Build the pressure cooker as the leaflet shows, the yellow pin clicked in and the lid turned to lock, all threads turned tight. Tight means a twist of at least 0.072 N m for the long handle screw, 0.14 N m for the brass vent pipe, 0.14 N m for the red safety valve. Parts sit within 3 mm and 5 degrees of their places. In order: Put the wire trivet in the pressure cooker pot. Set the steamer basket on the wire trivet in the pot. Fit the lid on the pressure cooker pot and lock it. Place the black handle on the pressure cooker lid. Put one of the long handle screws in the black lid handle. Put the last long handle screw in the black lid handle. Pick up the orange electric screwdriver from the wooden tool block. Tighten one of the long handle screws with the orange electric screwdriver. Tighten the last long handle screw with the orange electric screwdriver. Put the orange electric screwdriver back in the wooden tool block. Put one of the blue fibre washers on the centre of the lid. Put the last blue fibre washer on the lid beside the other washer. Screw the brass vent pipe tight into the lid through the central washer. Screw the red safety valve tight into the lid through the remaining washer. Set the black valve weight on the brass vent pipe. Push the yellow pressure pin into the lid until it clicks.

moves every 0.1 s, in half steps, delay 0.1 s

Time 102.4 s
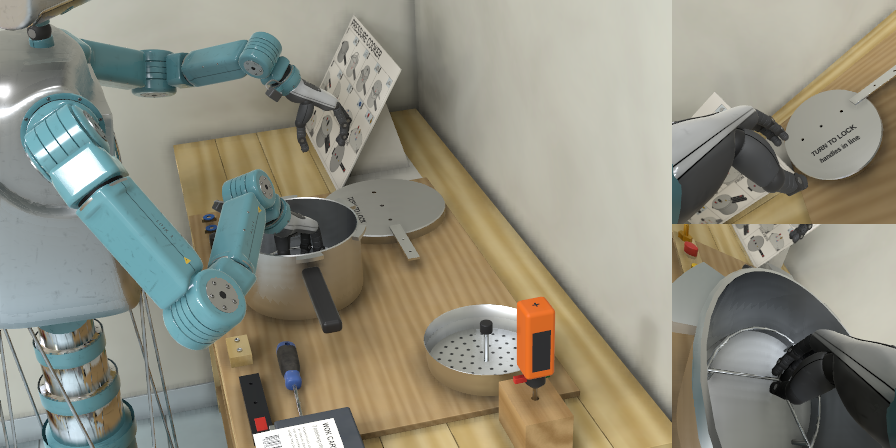C527 R466728654500600499573501569010t515534624i524559626m506559625e437692566 L478701732500600500404500470059t515490625i521416626m504415625e393669761

hold
hold
R500484500
R501468502t500498500i500502500m500502500
R501452502
R500438500t500498500
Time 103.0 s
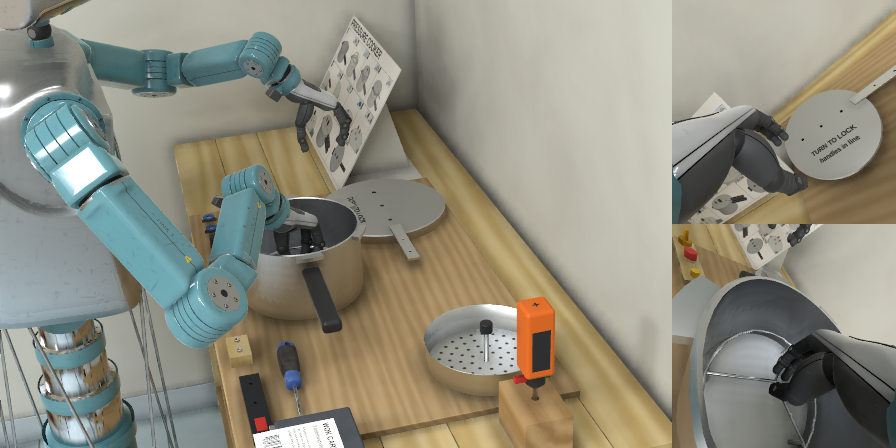C527 R466725655500600499573501569013t515533624i524561626m506561625e438691567 L478701732500600500404500470059t515490625i521416626m504415625e393669761

R500418500t500496500i500503500m500504500
R500404500t500498500m500502500
R503396497t500494500i500506500m500506500e546462522
R512400490t500498500i500502500m500502500
R539428468t500494500i500505500m500506500
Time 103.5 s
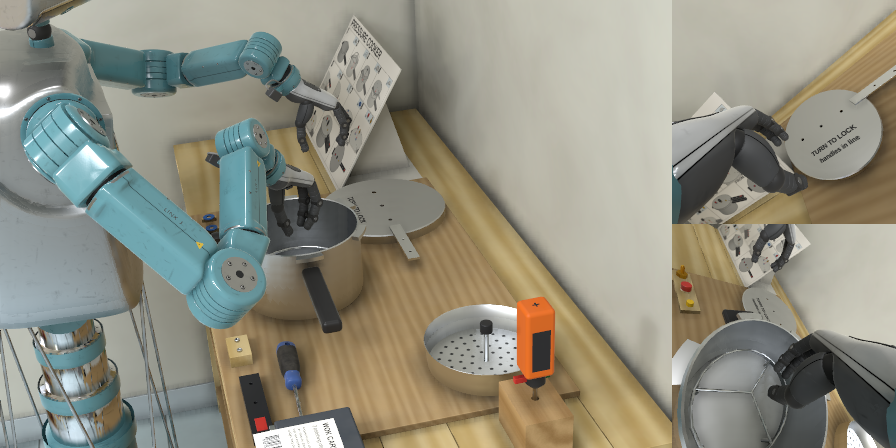C527 R466703654500600499573500569022t515528624i524565626m506565625e447685571 L478701732500600500404500470059t515490625i521416626m504415625e393669761

R562460447t501498500i500501500m500502500
R577486433t501495500i500505500m500505500
R581500429t500498500i500502500m500501500
R581504429t500496500i500504500m500504500
R583504430t500498500m500502500
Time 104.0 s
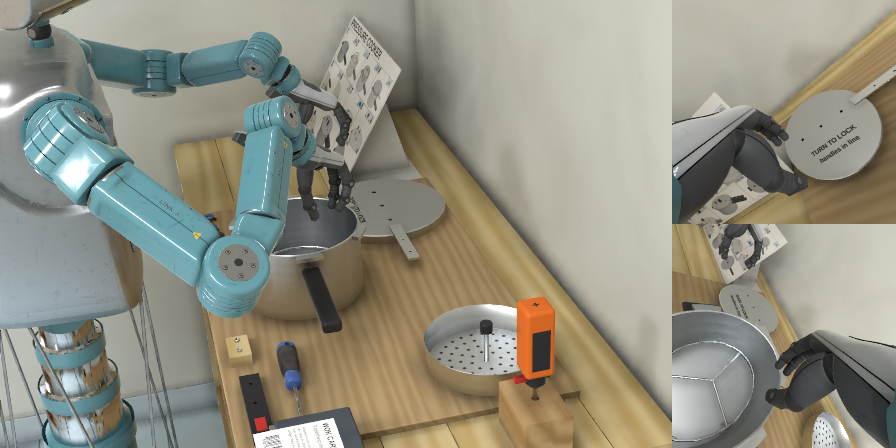C527 R482693641500600499573501569033t515523624i524571626m506571625e449676561 L478701732500600500404500470059t515490625i521416626m504415625e393669761

R583504430t500496500i500504500m500504500
R581506429t500498500i500502500m500501500
R581508429500504500500t500497500i500503500m500503500
R580510430500508500500
R580514430502514499500t500497500i500502500
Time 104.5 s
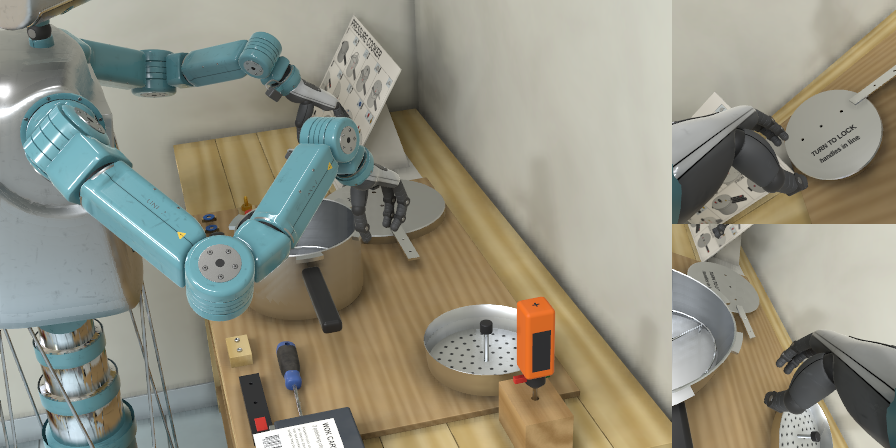C527 R504694622499600499573501568041t515519624i524575626m506575625e447670551 L478701732500600500404500470059t515490625i521416626m504415625e393669761

R580520430499520498500m500501500
R577526433499528498500
R573530438499534498500
R567534443499536498500
R561534448499538498500
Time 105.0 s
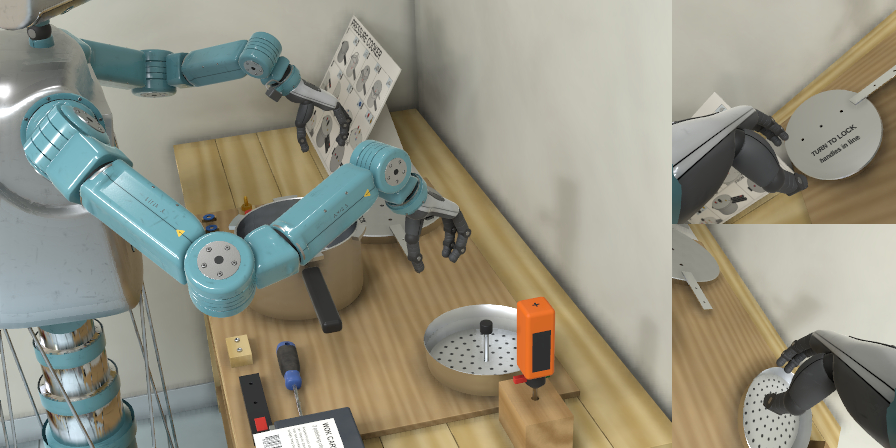C527 R525700604499600500586501552045t515517624i524577626m506577625e447669551 L478701732500600500404500470059t515490625i521416626m504415625e393669761

R556530452499536498500
R550526457499532498500
R539522468500524497500
R526516479499516498500
R514506489500510500500
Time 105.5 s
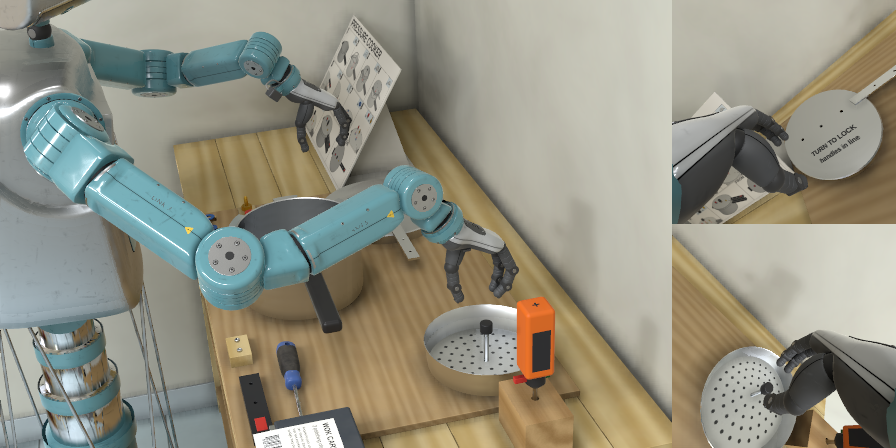C527 R539708592499600500597501525045t515517624i524577626m506577625e450670556 L478701732500600500404500470059t515490625i521416626m504415625e393669761

R505502496500504500500
hold
hold
hold
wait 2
R500522500
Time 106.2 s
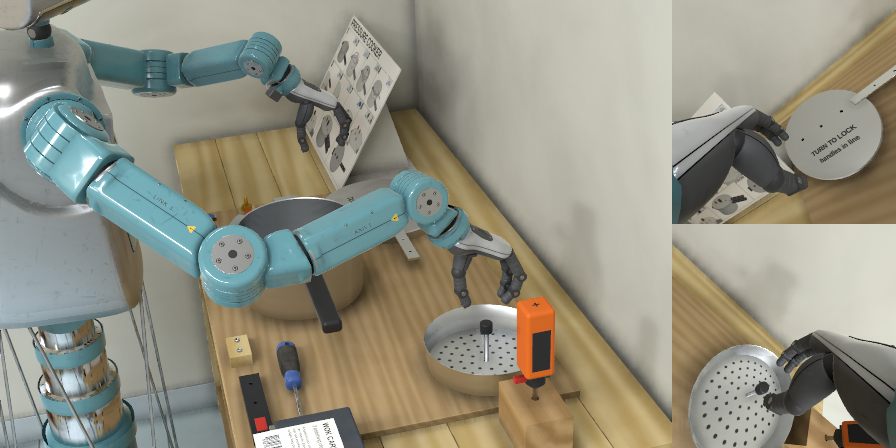C527 R540709590500600500598500521045t515517624i524577626m506577625e451670557 L478701732500600500404500470059t515490625i521416626m504415625e393669761

R500542503
R500550503
R500544500
R499536498
R500524500
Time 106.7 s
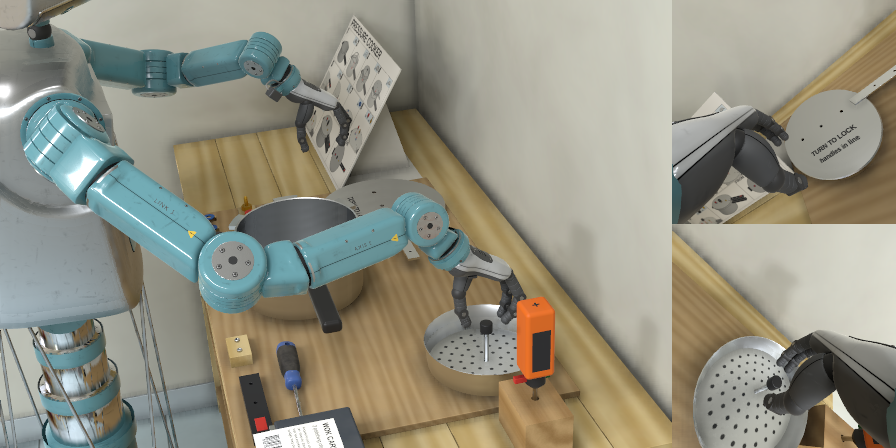C527 R540719590499600500598501521045t515517624i524577626m506577625e450673559 L478701732500600500404500470059t515490625i521416626m504415625e393669761

R500514500
hold
hold
Rt500503500i500496500m500497500
Rt500505500i500494500m500495500
Rt500505500i500494500m500495500
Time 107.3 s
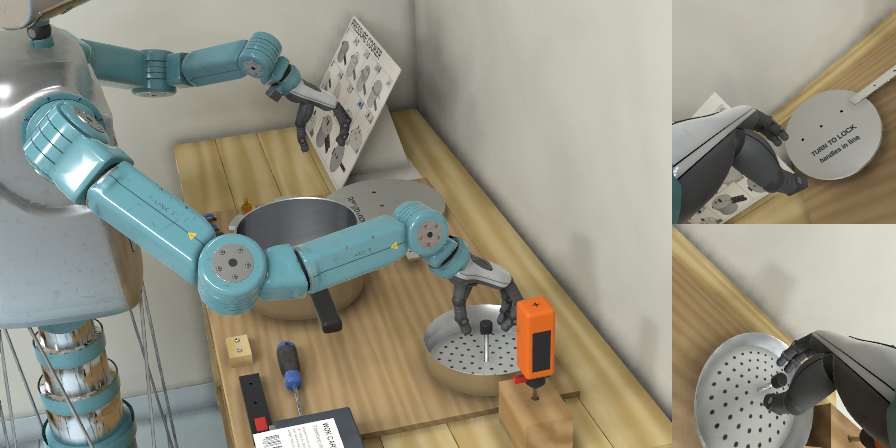C527 R540721590500600500598500521044t515517624i524576626m506576625e449674559 L478701732500600500404500470059t515490625i521416626m504415625e393669761

Rt500505500i500493500m500495500
Rt500504500i500493500m500495500
Rt500504500i500493500m500495500
Rt500504500i499493500m500495500
Rt500504500i499493500m500495500
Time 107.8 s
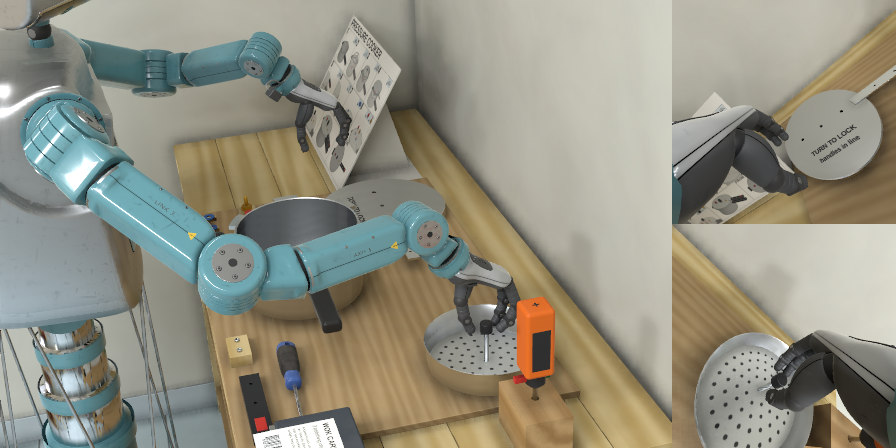C527 R540721590500600500598500521028t515524624i524565626m506568625e449674559 L478701732500600500404500470059t515490625i521416626m504415625e393669761

Rt500504500i500493500m500495500
Rt500505500i500493499m500495500
Rt500505500i500499499m500495500
Rt500505500m500495500
Rt500500499m500497500
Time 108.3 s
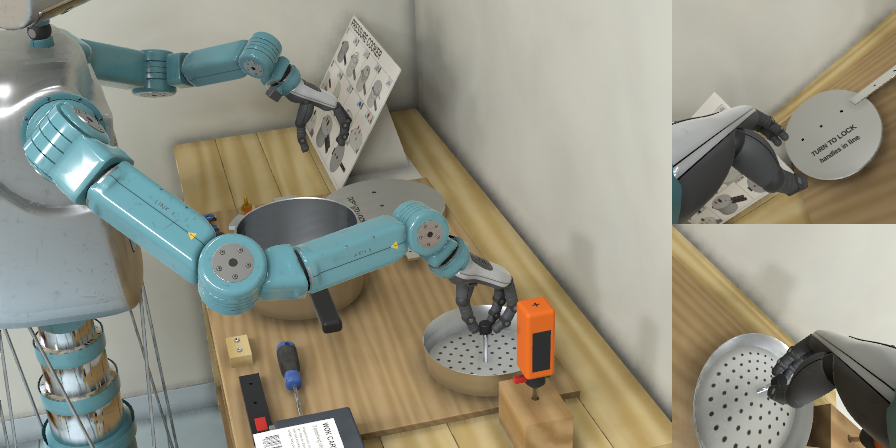C527 R540721590500600500598500521015t515530625i524557626m506561626e449674559 L478701732500600500404500470059t515490625i521416626m504415625e393669761

Rt500507498i499495499m500497498
Rt501514496i499491498m500494497
Rt501510498i499494499m500496498
Rt501511497i499495499m500495498
Rt501513496i499494498m500494497
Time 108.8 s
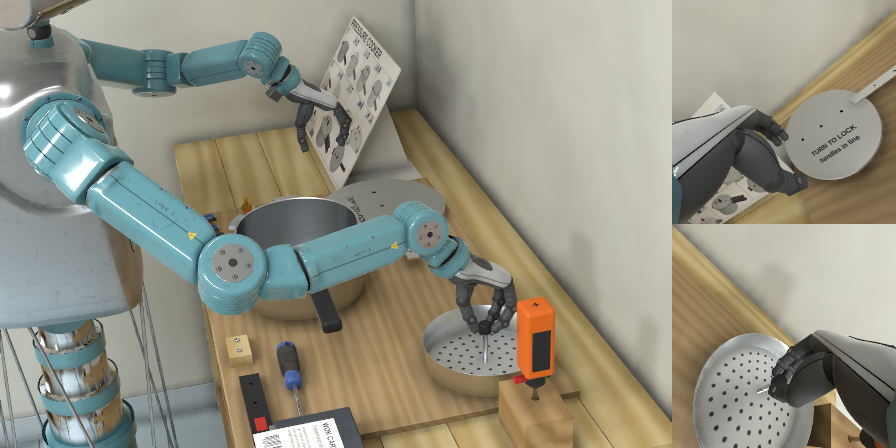C527 R540721590500600500598500521012t515531624i524556626m506560625e449674559 L478701732500600500404500470059t515490625i521416626m504415625e393669761

Rt501514496m500493497
Rt501515495i498492497m499492496
Rt501516495
R500498500i498492497
R498486501t502517495
R498472501m500491497
R497452505t502518494i498491497m500491496
R490434510t502519493i498490496m500489495
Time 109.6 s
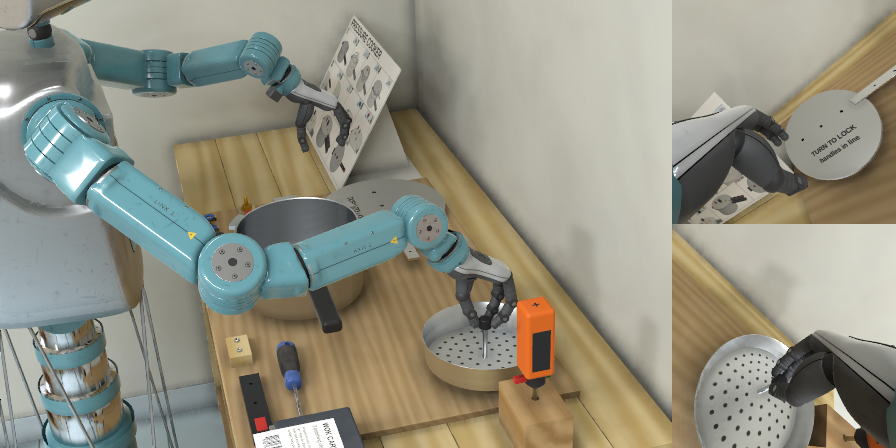C527 R540718591499600499598501521010t515533624i524555625m506560626e450673559 L478701732500600500404500470059t515490625i521416626m504415625e393669761

R484416513
R481402515
R476398522t502519493e510466487
R469400528
R456412538
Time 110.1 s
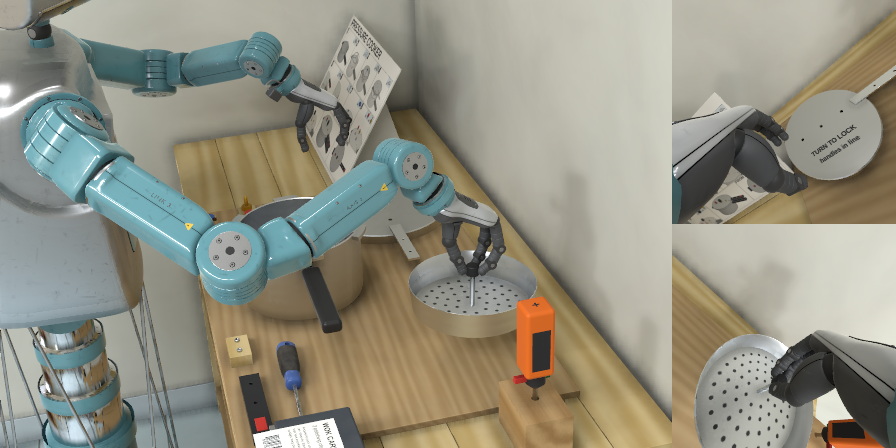C527 R535694595500600499598500521009t515533624i525554625m506560626e451667555 L478701732500600500404500470059t515490625i521416626m504415625e393669761

R445426550
R433450560
R423470567
R419486571
R419496571
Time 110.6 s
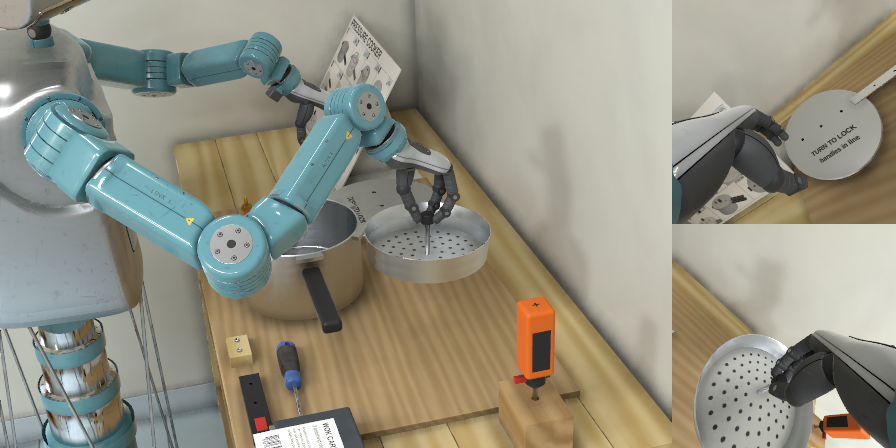C527 R518680610500600499598500521009t515533624i525554625m506560626e452665555 L478701732500600500404500470059t515490625i521416626m504415625e393669761

R419500571
R417500572
R417498572e513512538
R420498573e521492532
R419498571e528474531
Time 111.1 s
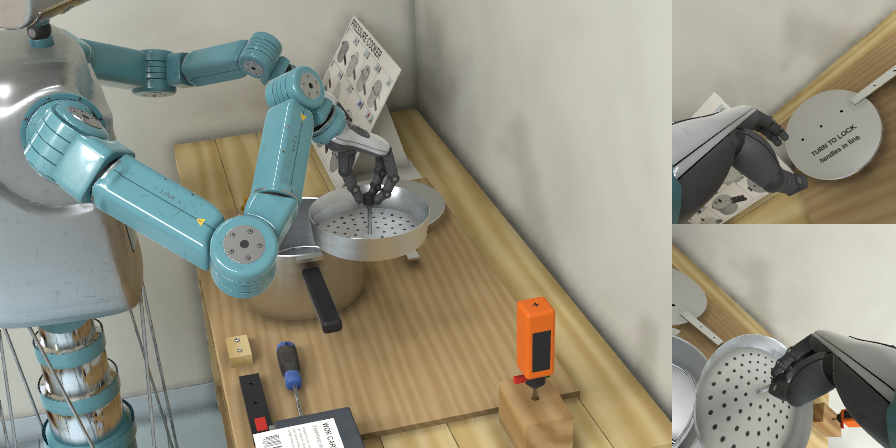C527 R496680629500600500598500521009t515533624i525554625m506560626e454669562 L478701732500600500404500470059t515490625i521416626m504415625e393669761

R419500571e532466536
R419500571e533462548
R420498570e534460558
R425498566e530456563
R434500559e527454558
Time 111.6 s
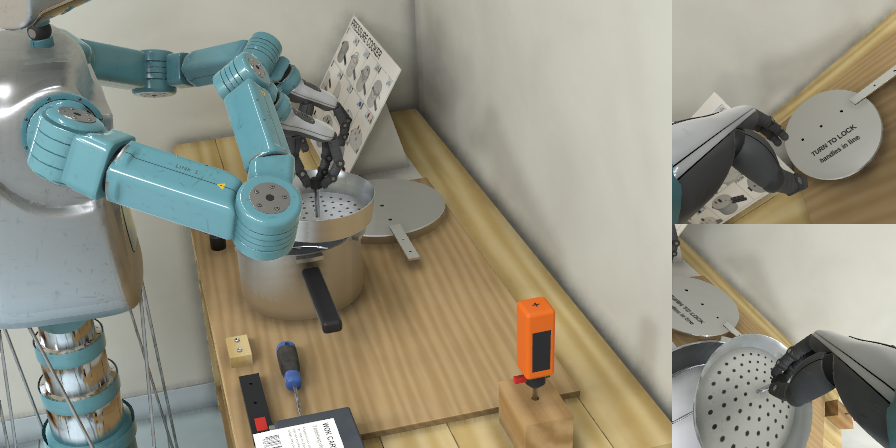C527 R475680647500600499598500521009t515533624i525554625m506560626e462660574 L478701732500600500404500470059t515490625i521416626m504415625e393669761

R455508539e517462540
R474518521e510476518
R489514509e504484505
Re503486497
R500498500e503484495
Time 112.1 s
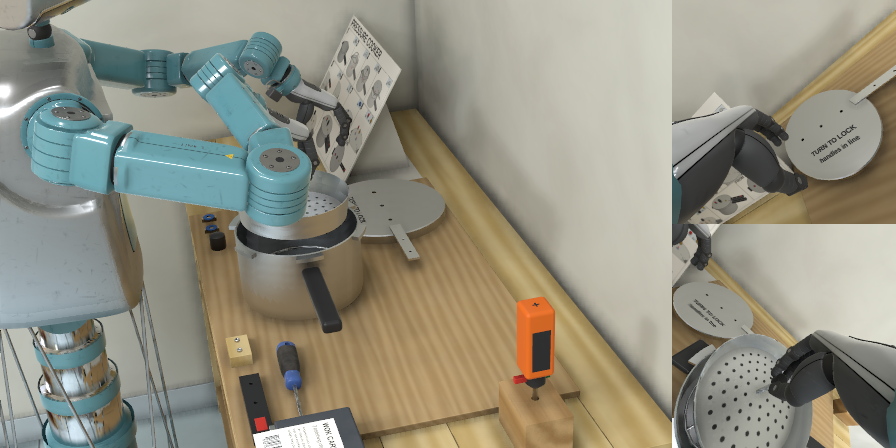C527 R466683655500600499598500521009t515533624i525554625m506560626e466652583 L478701732500600500404500470059t515490625i521416626m504415625e393669761

Re503484497
hold
hold
Rt502518494i497490496m500488494
hold
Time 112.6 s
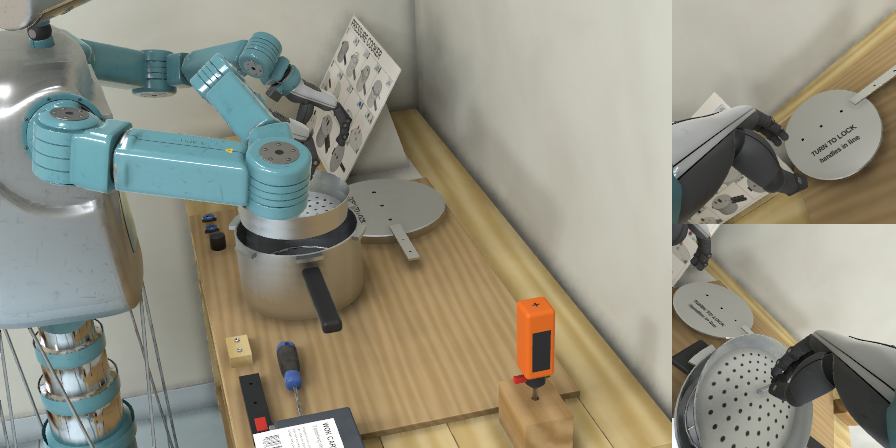C527 R466683655500600500598500521009t515533624i525554625m506560626e467649583 L478701732500600500404500470059t515490625i521416626m504415625e393669761

hold
R498522501499498498500e501492494
R500550503500496497500e498498491
R500574503499496496500e495522491
R500586503499496496500e491540495
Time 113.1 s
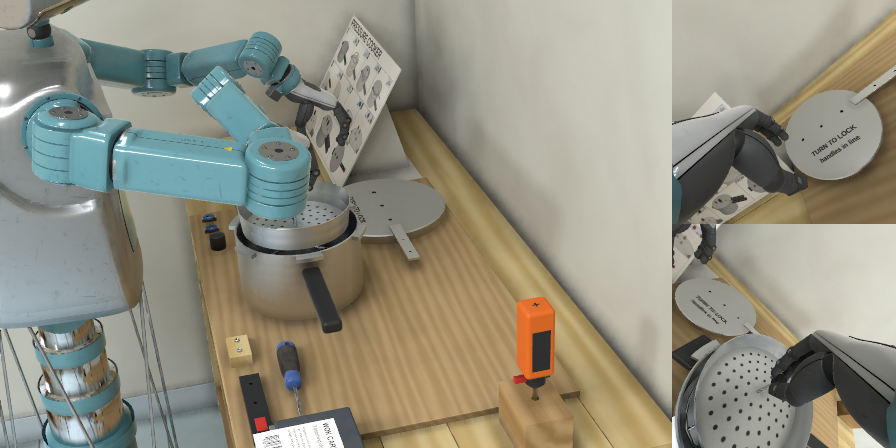C527 R466690655501600499597499522009t515533624i525554625m506560625e467649582 L478701732500600500404500470059t515490625i521416626m504415625e393669761

R498584501500496497500e489542493
R500570500e489536493
R499550498e492526496
R500532500e494514499
R500520500
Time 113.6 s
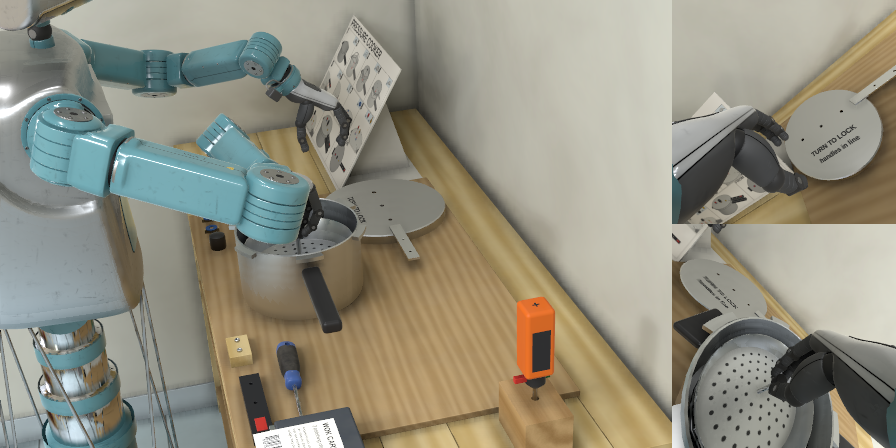C527 R466709655503600499597498524009t515532624i525554625m506560625e464659580 L478701732500600500404500470059t515490625i521416626m504415625e393669761

R500516500t502515495i497493497m500491496
Rt500505499i499498499m500497499
R500502500t500499500i500501500m500501500
Rt500499500m500501500
Rt500498500i500502500m500502500
Rt500498500i500502500m500502500
Rt500495500i500508500m500505500
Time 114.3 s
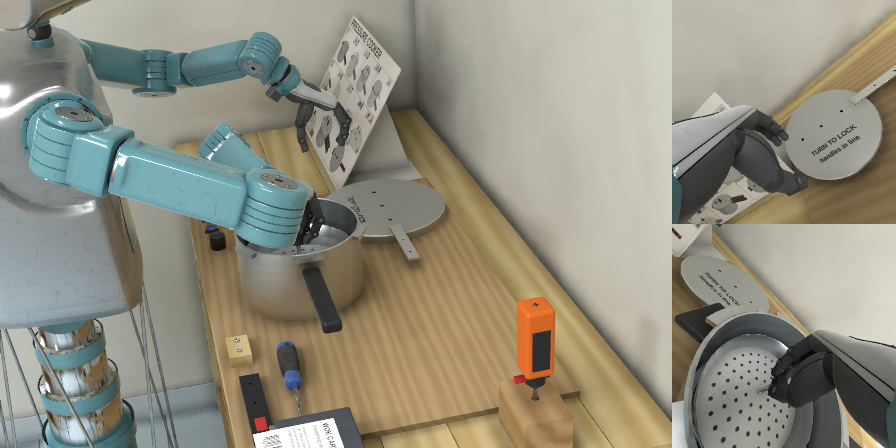C527 R466712656503600499597497524014t515530624i524555625m506562626e463660580 L478701732500600500404500470059t515490625i521416626m504415625e393669761

Rt500490500i500516500m500510500
Rt500493500i500515500m500508500
Rt500496500i499509500
hold
hold
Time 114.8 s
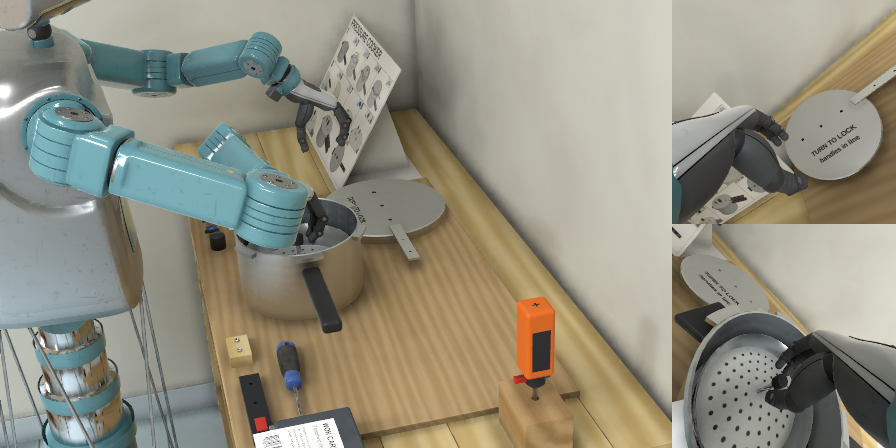C527 R466712656503600499597498524035t515522624i524572625m506571626e463660580 L478701732500600500404500470059t515490625i521416626m504415625e393669761

hold
Rt500501500
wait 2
Rt500499500i500501501
Rt500492501i500510502m500505500
Rt500480501i499520502m499517501
Rt500471500i498529499m498524502
Rt500474498m498525500
Rt500483497i498514497m499520498
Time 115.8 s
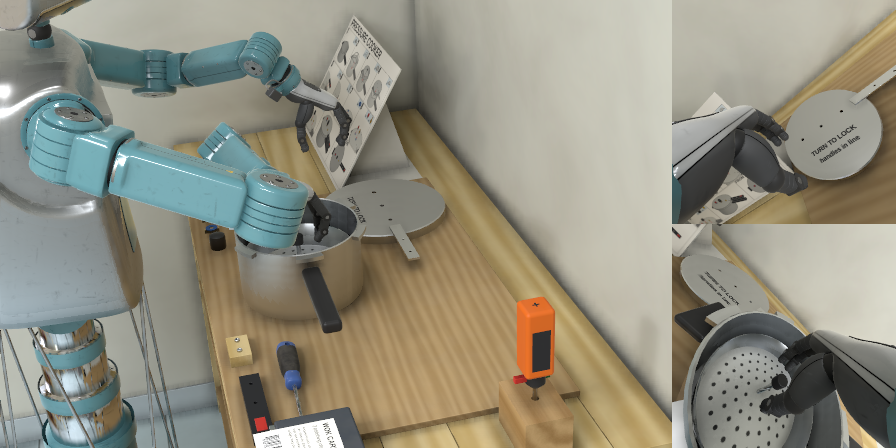C527 R466712656503600499597498524069t515505626i523591627m506586627e463660580 L478701732500600500404500470059t515490625i521416626m504415625e393669761

Rt500492498
hold
hold
hold
R500476500t500510501i500495501m500494500 L512514506
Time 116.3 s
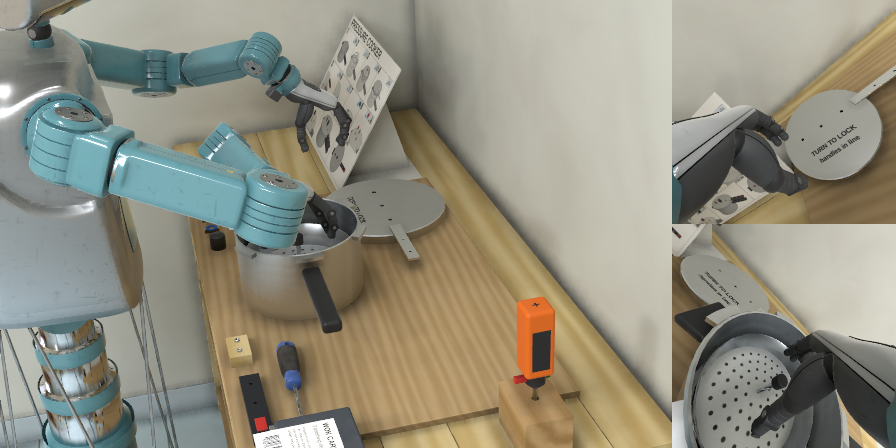C527 R466712656503600499597498524096t515488623i521605624m504606625e463660580 L478701732500600500404500470059t515490625i521416626m504415625e393669761

R500450500t500512501i500489501m500489500 L529528513
R507428505t500513501i500487501m500488500 L542542520
R519422513t500512500i500489500m500488500e514456514 L550550524
R544442532500502500500t500513500i500490500m500488500e513460523 L558558527502502499500
R569472550t500513500i500490500m500488500 L560558529
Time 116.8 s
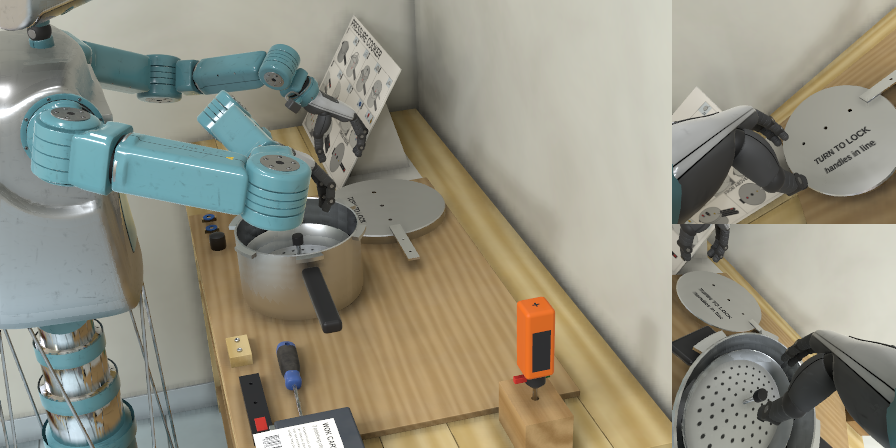C527 R469697658503600499597497524072t515504624i521590626m505591625e466654581 L487710736499600500404499471059t515490625i521416626m504415625e396671758

R582492560500502503500t500513500i500489500m500488500 L555554527
R585500560500502503500t500511500i500489500m500488500 L547548523
R585504560501502502500t500499500i500497500m499497500 L537536517
R585508560503502500500t501504499i500497499m500498499e500492554 L524524511
R584520558503502500500t500499500i500497500m500498500 L512512506
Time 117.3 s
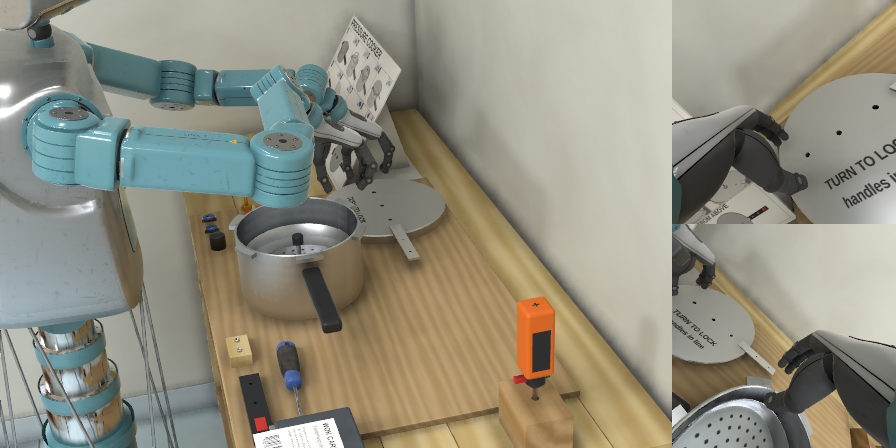C527 R490695673500600499598500522045t515517624i521577626m504577625e467650593 L500723742499600500404500471059t515490625i521416626m504415625e404672749

R579536557t500503500i500495500m500495500 L504504502
R568560548500502500500i500498500m500499500
R556576540t501511498i500493498m500497499 L501500502
R541582528t500499500i500499500m499500500
R528580519t500506499i500495499m500497500
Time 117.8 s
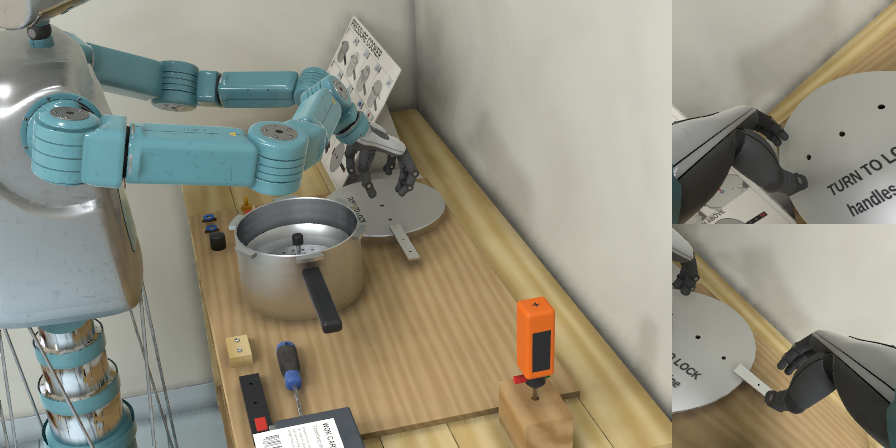C527 R508709686499600499598502520034t516523624i521571625m504573625e464653609 L501724743500600500404500471059t515490625i521416626m504415625e405672748

R519564513t499497501i500502501m500499501
R512546508t500504500i500498500m500499500
R507524505t500498501i500503501
hold
hold
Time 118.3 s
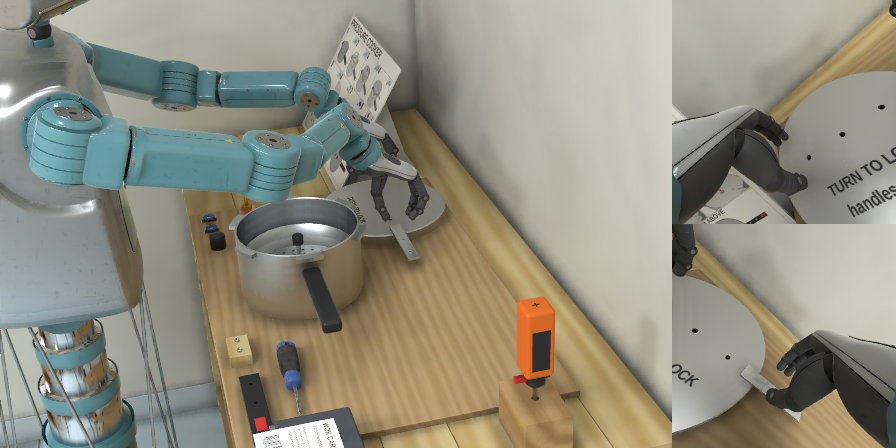C527 R512721688499600499598501521033t515524624i521571625m504572625e460660617 L501724743500600500404500471059t515490625i521416626m504415625e406672748

hold
Rt500499500
R500502500
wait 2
R498518501e497502503
R498536501e493510508
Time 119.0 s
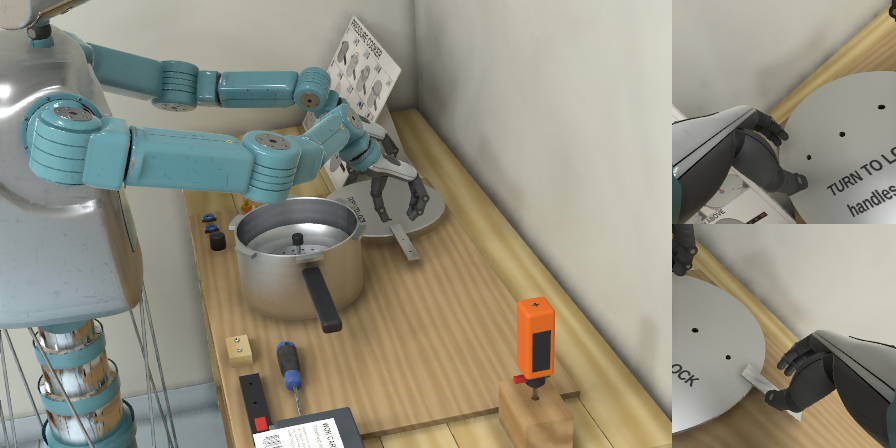C527 R512721688500600499598500521036t515522625i521572626m504572625e460660617 L501724743500600500404500471059t515490625i521416626m504415625e406672748

R500544500e490516510
R500542500e488518510
R500534500
R500524500
R500518500
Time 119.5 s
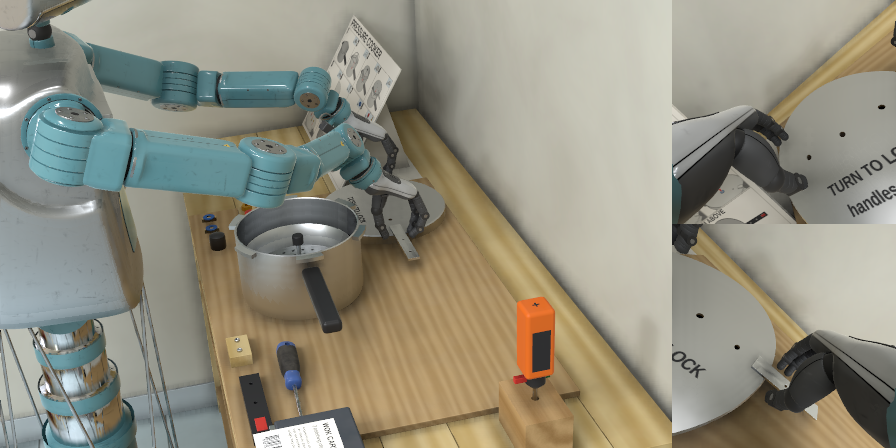C527 R512731689499600499598501521036t515522625i521572626m504572625e457664619 L501724743500600500404500471059t515490625i521416626m504415625e406672748

R500516500
hold
hold
hold
Rt500506500i500493500m500495500
Rt500511500i500489500m500489500
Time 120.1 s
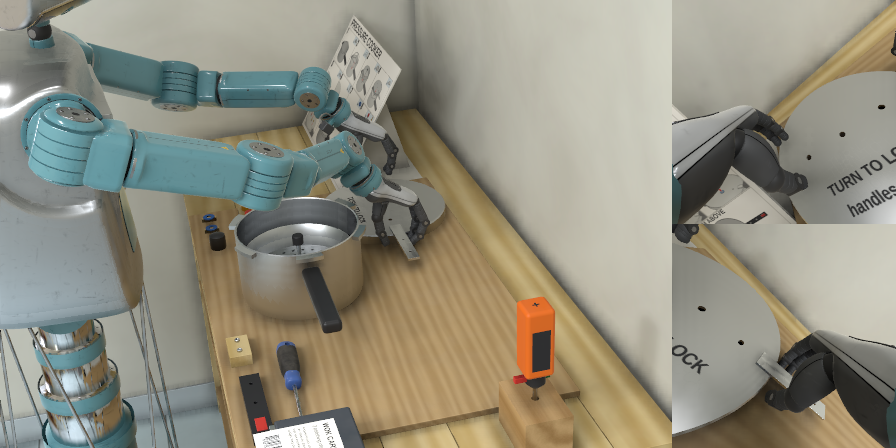C527 R512734689500600499598500521036t515522625i521572626m504572625e456665620 L501724743500600500404500471059t515490625i521416626m504415625e406672748

Rt501509498i500494498m500498499
Rt500501500i500498500m500499500
Rt500503500i500499500m500501500
Rt501509497i500492498m500495499
Rt502524491i499483494m501490497
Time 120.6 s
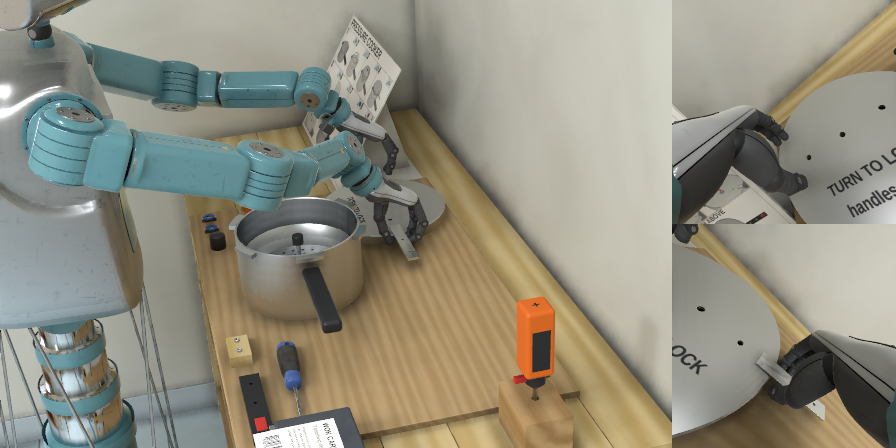C527 R512734689500600499598500521022t515529624i521565626m504567625e456665620 L501724743500600500404500471059t515490625i521416626m504415625e406672748

Rt504532485i499477490m501488495
Rt503526488i499480492m501491497
Rt502517493i500484494
R501498492t501510496i500486495
R505498475t500508498i500488496m500500501
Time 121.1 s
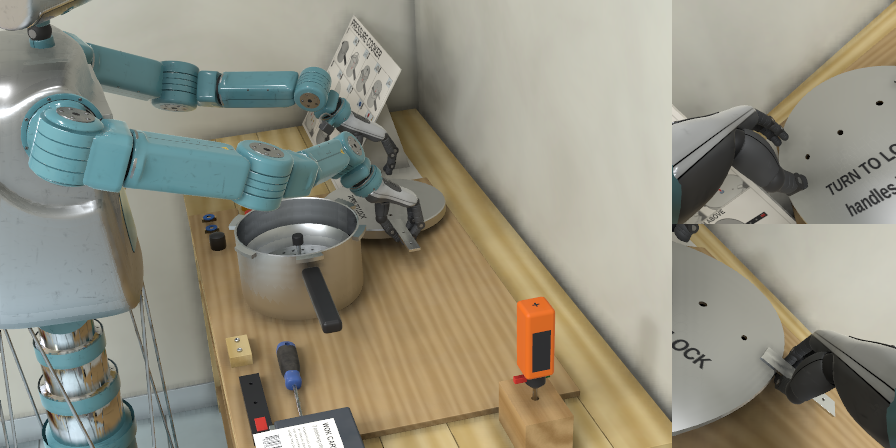C527 R512734688500600499598501520000t516546619i520556622m505555621e456665621 L501724743500600500404500471059t515490625i521416626m504415625e406672748

R510498461t500505499i500491498
R510498456t499501500i500495499m499502502
R509498457t499499501i500497500m499503502
R510498458t499497501i500499500m499503502
R510498461t499496501i500500501m500503501
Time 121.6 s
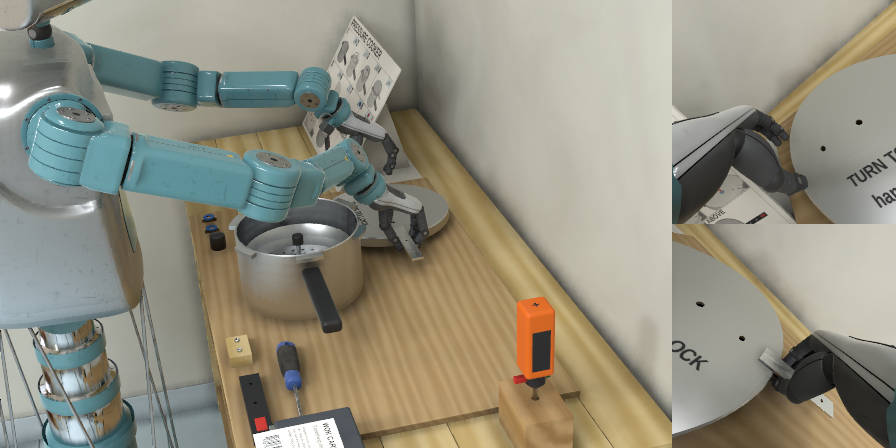C527 R514735680500600499598500520000t516541622i521556624m504556623e459666611 L501724743500600500404500471059t515490625i521416626m504415625e405672748

R506500467t499497501
R504498476t499498501i500501500m500502501
R503498487
Rt499500500
Rm500501500
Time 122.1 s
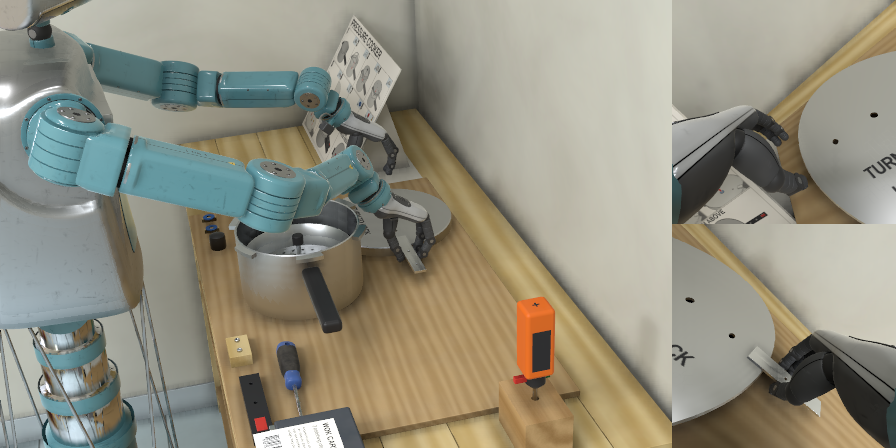C527 R515735673500600499598500521012t515533624i521560626m504559625e461666604 L501724743500600500404500471059t515490625i521416626m504415625e405672748

R500498500t500501499
Ri500499500
Rt501501500
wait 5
R498498501
hold
hold
R500498500 L495520507
L492538512
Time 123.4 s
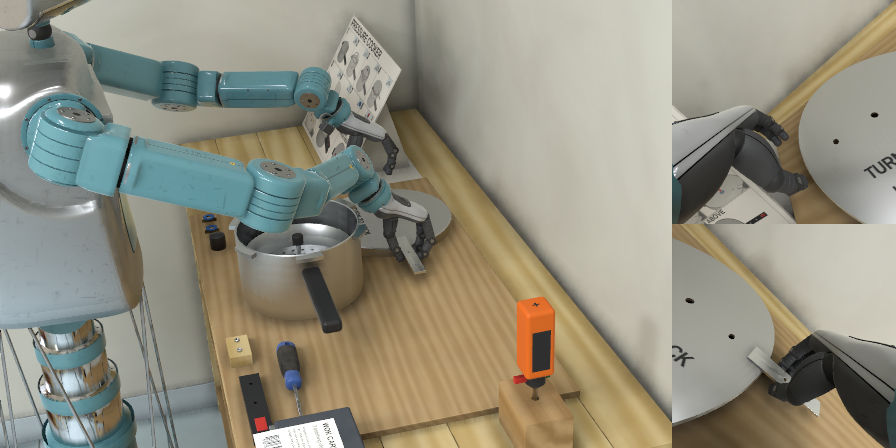C527 R515735673500600499598501521013t515532625i521561626m504561625e461666604 L501724743500600500404500471059t515490625i521416626m504415625e406672748

R498498507 L492544512
R497498515e500492513 L495538507
R495498519e500492518 L497532500
R495498519 L501524494
R497498518 L501512489
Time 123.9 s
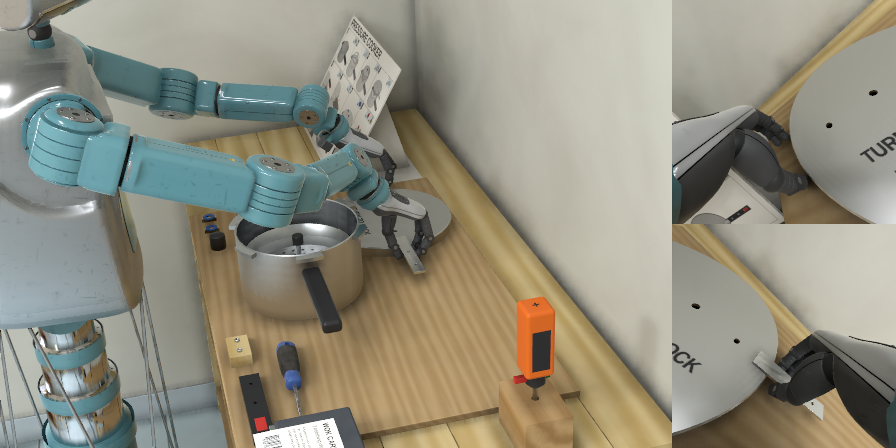C527 R515734676500600499598501521014t515532625i521561626m504561625e461665606 L499734744500600500404500471059t515490625i521416626m504415625e404675746

R495498519 L502504483
R495498519 L503500482
R495498522 L505500478
R493498526 L506500472
R491496530503496500500 L508500468t504501500
